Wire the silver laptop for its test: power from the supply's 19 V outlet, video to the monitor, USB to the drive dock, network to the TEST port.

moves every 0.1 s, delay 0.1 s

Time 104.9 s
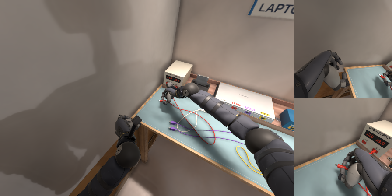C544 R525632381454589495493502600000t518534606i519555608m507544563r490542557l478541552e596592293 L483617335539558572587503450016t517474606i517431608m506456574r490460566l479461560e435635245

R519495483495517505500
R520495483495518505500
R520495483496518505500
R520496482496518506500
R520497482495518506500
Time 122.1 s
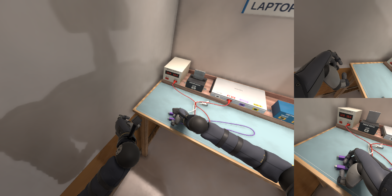C544 R537642354456587522537496593012t517528606i517566609m507543574r490540566l478539560e611603268 L483617335539558572587503450016t517474606i517431608m506456574r490460566l479461560e435635245

R502501498497506500500e510467522
R502503498498506500500i500500499e507467522
R499505498499505501500e502463527
R499507500499504500500e500459529
R500507501e497468523
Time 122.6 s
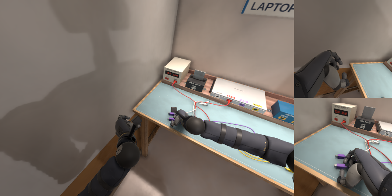C543 R537643353457587523546499589012t517528606i517567609m507543574r490540566l478539560e615588280 L483617335539558572587503450016t517474606i517431608m506456574r490460566l479461560e434635245

R498505501499501500500e496481514
Ri500499499e497492507
hold
hold
Rm499500500
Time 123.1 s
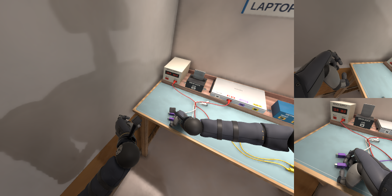C543 R537645354458588524549500587012t517528606i517566608m507543574r490540566l478539560e613578287 L483617335539558572587503450016t517474606i517431608m506456574r490460566l479461560e434635245

hold
hold
Rm500500501
Rt500505500i500495500
hold
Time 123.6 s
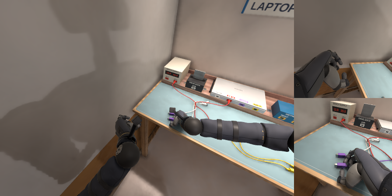C543 R537645354458588523548500588011t517528606i517566608m506543574r490540566l478539560e613578287 L483617335539558572587503450016t517474606i517431608m506456574r490460566l479461560e435635245

Ri501495500
Ri501495500
Ri500500499
Rt500502500i499501500
Rt500503500
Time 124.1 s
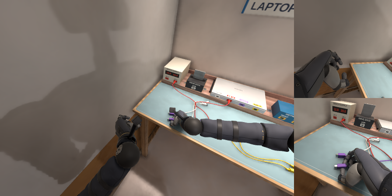C544 R537645354458588523548500588004t517533606i518560608m506543574r490540566l478539560e613578287 L483617335539558572587503450016t517474606i517431608m506456574r490460566l479461560e435635245

Rt501503500i500501500
Rt500503500
Rt501501499i501497499m500500499l500500499
Rt501504497i501493497m500500497r500500497l501500497
Rt501507495i501490495
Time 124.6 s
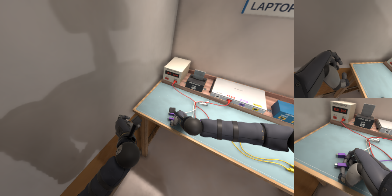C543 R537645354458588523548500588001t517536606i518562608m506543574r490540566l478539560e613578287 L483617335539558572587503450016t517474606i517431608m506456574r490460566l479461560e435635245

R500498500i501492497m500500497r500500497l501501497
R500495500t500507496m500500497r500500497l501501497
R500490500m500500497r500500497
R500485500t500508496i501492496m500500497r500500497l500500498
R500480500m500500497r500500497l500500498
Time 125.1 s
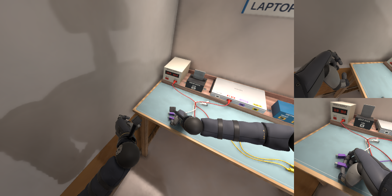C544 R537643353458588523548500588000t518537606i518559607m506543569r490540561l479540555e614577287 L483617335539558572587503450016t517474606i517431608m506456574r490460566l479461560e435635245

R500479500
R500481500m500500497r500501498l500501498
R499486500
R499491500
R500496500m500501498r499501499l500501499
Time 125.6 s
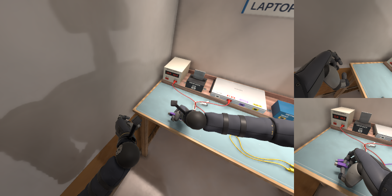C543 R537634353458588523548500588000t518537606i518559607m506544565r490541558l479541552e616573287 L483617335539558572587503450016t517474606i517431608m506456574r490460566l479461560e435635245

hold
hold
Rr500501499
hold
B505500497
B513500492
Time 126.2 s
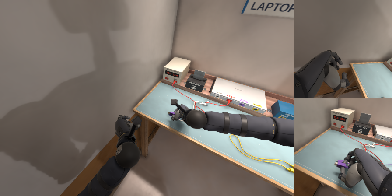C543 R537633354458588523548500588000t518537606i518559607m506545563r490542556l478542551e616572287 L483617335539558572587503450016t517474606i517431608m506456574r490460566l479461560e435635245

B519500488
B514500490
hold
hold
hold
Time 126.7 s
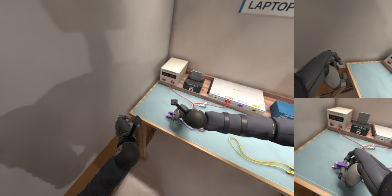C544 R537633353458588523548500588000t518537606i518559607m506545563r490542556l478542551e615572285 L483617334539558571587503450016t517474606i517431608m506456574r490460566l479461560e434635244

hold
hold
hold
hold
hold
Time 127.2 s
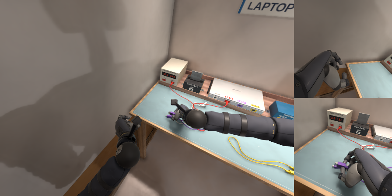C544 R537633353458588523548500588000t518537606i518559607m506545563r490542556l478542551e616572286 L483617334539558572587503450016t517474606i517431608m506456574r490460566l479461560e434635244

hold
hold
hold
hold
hold
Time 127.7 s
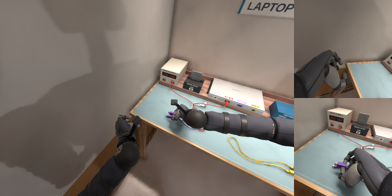C544 R537633353458588523548500588000t518537606i518559607m506545563r490542556l478542551e616572287 L483617335539558572587503450016t517474606i517431608m506456574r490460566l479461560e434635245

hold
hold
R502499499499501502500t500508496i502491495r500501499
R504497497498503504500
R508495495498505506500
R511495493497507508500
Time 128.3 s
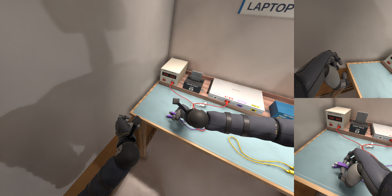C544 R538632353455586523551503586000t518537606i519559607m506545563r490543556l478542551e617572286 L483617335539558572587503450016t517474606i517431608m506456574r490460566l479461560e435635245

R514494491495509510500
R517494489494510512500
R519494488494511514500
R520495488494512514500
R520496487494512514500
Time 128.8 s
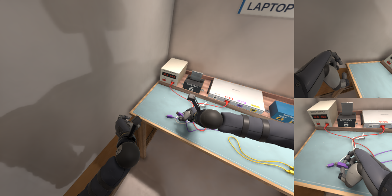C543 R546629347442578525563523574000t518537606i519559607m506545563r490543556l478542551e624570277 L483617335539558572587503450016t517474606i517431608m506456574r490460566l479461560e435635245

R520496487494512514500
R520497487494511514500
R520497487494511514500
R521497487494512515500
R523498488494512515500
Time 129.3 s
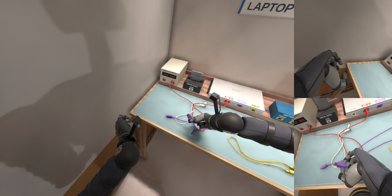C543 R556626341429564531568548556000t518537606i519559607m506545563r490543556l478542551e632567263 L483617335539558572587503450016t517474606i517431608m506456574r490460566l479461560e434635245

R525499491494511514500
R526499493493511514500
R528499495493512514500
R530500497494512514500
R532501500494511514500
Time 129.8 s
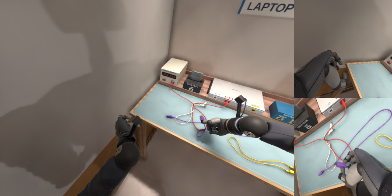C544 R570625337422548541562571534000t518537606i519559607m506545563r490543556l478542551e637562249 L483617335539558572587503450016t517474606i517431608m506456574r490460566l479461560e434635245

R534501502494511514500
R536502505494512514500
R538502507494512514500
R540502510494512514500
R542503512494512514500
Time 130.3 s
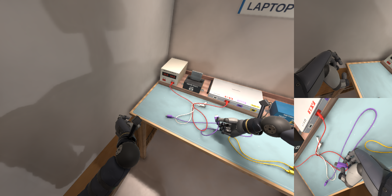C543 R589626340422533553546588514000t518537606i519559607m506545563r490543556l478542551e639559241 L483617335539558572587503450016t517474606i517431608m506456574r490460566l479461560e435635245

R544504514494512514500
R545504516494511514500
R544504517494511514500
R543505517494512514500
R539506517494511513500e496508519
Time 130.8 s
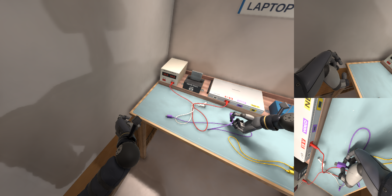C543 R613627349428520566523597496000t518537606i519559607m506545563r490543556l478542551e638561243 L483617335539558572587503450016t517474606i517431608m506456574r490460566l479461560e434635245

R535506517495510511500
R529507517496509510500
R523510516496508509500
R517510517497506506500
R512509516498504504500
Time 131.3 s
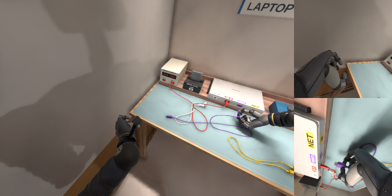C543 R629631358436513576502599485000t518537606i519559607m506545563r490543556l478542551e635567254 L483617335539558572587503450016t517474606i517431608m506456574r490460566l479461560e434635245

R507506513
R505503509
R503501504500501500500
hold
hold
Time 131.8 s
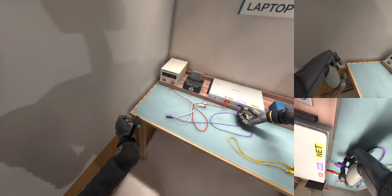C543 R633633363438512578499599484000t518537606i519559607m506545563r490543556l478542551e632571262 L483617335539558572587503450016t517474606i517431608m506456574r490460566l479461560e435635245

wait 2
R500501501
R502501503500499499500
R503501505
R503501507501499499500
R503500507501499499500
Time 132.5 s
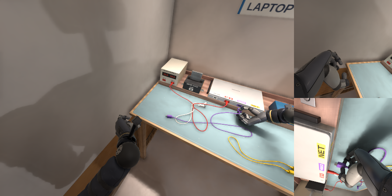C543 R634633365438513577500599483000t518536606i519559607m506545563r490543556l478542551e631572263 L483617335539558572587503450016t517474606i517431608m506456574r490460566l479461560e435635245

R503501507501499498500
R503501507
R503500505
R503500505
R502501504
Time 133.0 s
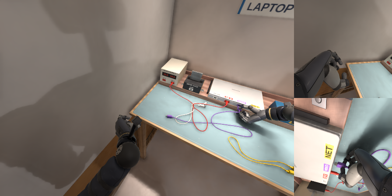C543 R635633368438514577502599484000t518537606i519559607m506545563r490543556l478542551e629573267 L483617335539558572587503450016t517474606i517431608m506456574r490460566l479461560e435635245

R502500504
R502500504
R502501504
hold
hold
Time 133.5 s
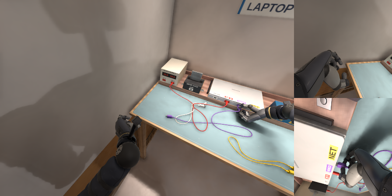C543 R636633369438514577502599484000t517536606i519559607m506545563r490543556l478542551e627574271 L483617335539558572587503450016t517474606i517431608m506456574r490460566l479461560e435635245

hold
R501500501
Rt502508496
Rt503515492i503485491m500500501r500500501
R501500502t504520488i504481487
